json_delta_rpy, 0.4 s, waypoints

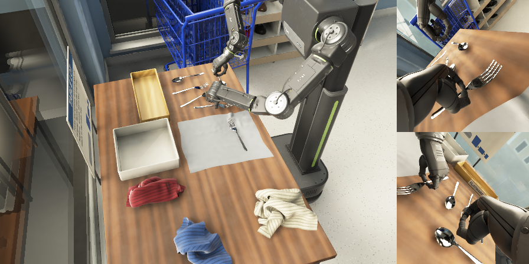R 391 -179 876, 0 0 -100, 100 7 0, 0, tips 14 33 90, 16 42 91, 6 37 54, -8 36 48, -19 35 43. L 455 -37 814, 0 0 -100, 12 99 0, 0, tips 15 -31 90, 16 -45 91, 6 -38 54, -8 -35 49, -18 -34 44. Base. Camera 791 1087 1906, -14 -66 -74, -97 25 -3

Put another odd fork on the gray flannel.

{"right": {"position": {"x": -0.6, "y": 0.2, "z": 0.5}, "rotation": {"roll": -0.4, "pitch": -0.1, "yaw": 0.3}, "thumb": {"thumb_x": 0.6, "thumb_y": 3.9, "thumb_z": -2.0}, "index": {"index_x": 0.7, "index_y": -4.1, "index_z": -2.3}, "middle": {"middle_x": 0.0, "middle_y": 0.0, "middle_z": -0.1}, "ring": {"ring_x": -0.1, "ring_y": 0.0, "ring_z": -0.3}, "little": {"little_x": 0.6, "little_y": -0.8, "little_z": 0.5}}, "left": {"position": {"x": 0.0, "y": 0.0, "z": 16.0}, "rotation": {"roll": 0.0, "pitch": -0.1, "yaw": 0.9}, "grip": 0.01, "thumb": {"thumb_x": 0.9, "thumb_y": -3.0, "thumb_z": -2.1}, "index": {"index_x": 0.3, "index_y": 2.9, "index_z": -2.0}, "middle": {"middle_x": 0.0, "middle_y": 0.5, "middle_z": 0.3}, "ring": {"ring_x": -0.1, "ring_y": 0.8, "ring_z": 0.6}, "little": {"little_x": 0.5, "little_y": 0.9, "little_z": -0.1}}, "base": {"forward": 0.0, "left": 0.1, "turn_left": 0.0}}
